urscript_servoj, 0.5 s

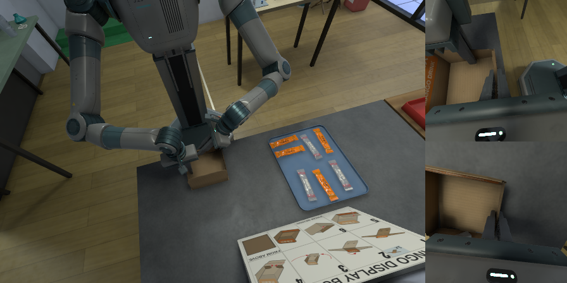R joints 53 22 -70 95 -123 95 64, 576 -69 15, 0 2 -100, 2 -100 -2, 7. L joints 33 29 -50 107 -111 73 -37, 505 3 35, -3 -64 -76, -100 1 3, 7. Torso joints 755. Base. Camera 929 30 763, -53 4 -85, 25 96 -11
servoj([0.9303, 0.3768, -1.2184, 1.6518, -2.1499, 1.6612, 1.1173]) # right
rq_move(241) # right
servoj([0.5692, 0.5009, -0.8751, 1.8611, -1.9361, 1.2680, -0.6456]) # left
rq_move(240) # left
set_torso([0.755])
set_base([0.000, 0.000, 0.0000])

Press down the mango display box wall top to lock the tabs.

servoj([0.8324, 0.5461, -1.0524, 1.8371, -1.8882, 1.4683, 0.8608]) # right
rq_move(185) # right
servoj([0.5649, 0.4994, -0.8770, 1.8512, -1.9373, 1.2639, -0.6518]) # left
rq_move(245) # left
set_base([0.000, 0.000, 0.0003])
